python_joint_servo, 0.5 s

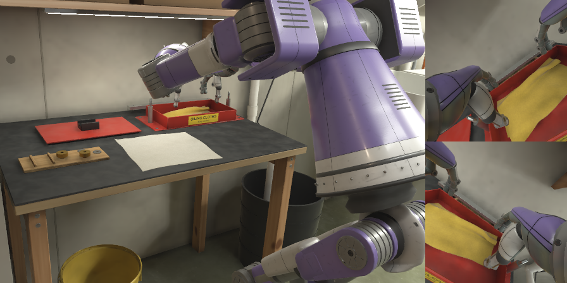R joints 96 30 -72 80 32 -58 53, 697 -113 84, 18 1 -98, 98 6 18, 72, tips 15 3 124, 23 90 125, 6 91 125, -10 40 66. L joints 92 20 -64 75 24 -63 52, 700 58 83, 18 -1 -98, -98 4 -18, 72, tips 15 -3 124, 24 -89 125, 7 -90 125, -10 -40 66. Torso joints 360. Base. Camera -546 722 433, 77 -54 -34, -55 -83 7
right.servo_j([1.682, 0.524, -1.259, 1.389, 0.557, -1.008, 0.929])
right.gripper.move(0.072)
right.move_thumb(0.015, 0.003, 0.124)
right.move_index(0.023, 0.090, 0.125)
right.move_middle(0.006, 0.091, 0.125)
right.move_ring(-0.010, 0.040, 0.066)
left.servo_j([1.610, 0.348, -1.124, 1.309, 0.427, -1.101, 0.901])
left.gripper.move(0.072)
left.move_thumb(0.015, -0.003, 0.124)
left.move_index(0.024, -0.089, 0.125)
left.move_middle(0.007, -0.090, 0.125)
left.move_ring(-0.010, -0.040, 0.066)
torso.move(0.360)
base.move(0.000, 0.000, 0.000)

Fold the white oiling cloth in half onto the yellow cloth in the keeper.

right.servo_j([1.656, 0.523, -1.284, 1.741, 0.463, -1.300, 1.146])
right.gripper.move(0.051)
right.move_thumb(0.015, 0.014, 0.124)
right.move_index(0.023, 0.080, 0.125)
right.move_middle(0.006, 0.080, 0.125)
right.move_ring(-0.010, 0.040, 0.065)
left.servo_j([1.519, 0.665, -1.098, 1.793, 0.470, -1.249, 0.989])
left.gripper.move(0.050)
left.move_thumb(0.015, -0.016, 0.124)
left.move_index(0.024, -0.079, 0.125)
left.move_middle(0.007, -0.079, 0.125)
